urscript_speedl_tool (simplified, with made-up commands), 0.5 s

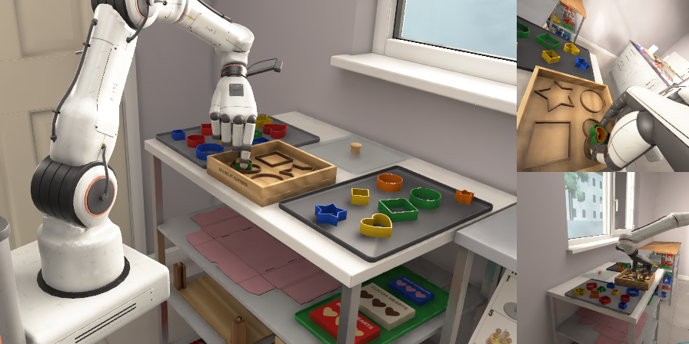R -23 493 1244, 0 100 -2, 7 -2 -100, 23, tips 21 36 177, 22 97 178, 9 64 91, -14 60 81, -32 59 74. Base. Camera 1391, 1 39 92, 100 -3 0

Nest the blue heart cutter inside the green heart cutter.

speedl(in_tool([0.001, -0.002, -0.055, 0.00, 0.00, 0.00]), a=5)
rq_move(195)
set_thumb([0.000, -0.011, 0.000])
set_index([-0.001, 0.009, 0.000])
set_middle([0.000, -0.001, 0.019])
set_ring([0.000, -0.001, 0.012])
set_little([0.001, -0.004, 0.007])
set_base([0.000, 0.000, 0.000])
